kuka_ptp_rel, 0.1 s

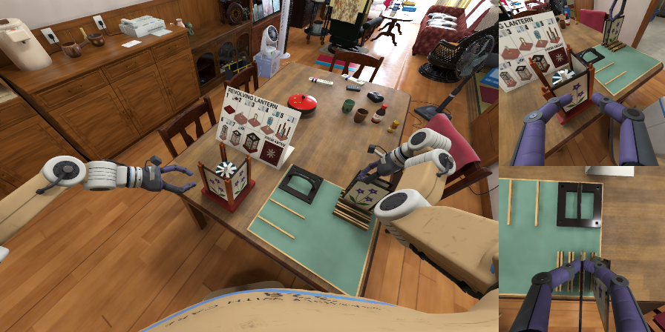R joints 36 11 56 65 -27 -99 16, 438 -492 917, 23 25 -94, 74 -68 0, 0, tips 0 -7 144, 0 7 145. L joints 46 33 -52 69 -54 12 119, 484 125 980, 23 -80 -55, -96 -26 -2, 29, tips 0 23 146, 0 -22 146. Torso joints 642. Base. Head -9 51. Camera 92 -13 1505, 62 -10 -78, -16 -99 0

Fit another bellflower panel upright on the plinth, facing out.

R: PTP_REL {A1 0.90, A2 -1.40, A3 -0.25, A4 3.36, A5 0.38, A6 -2.98, A7 0.92}
L: PTP_REL {A1 0.98, A2 -1.29, A3 0.34, A4 2.54, A5 0.40, A6 -4.87, A7 2.60}
L: GRIP(29.9)
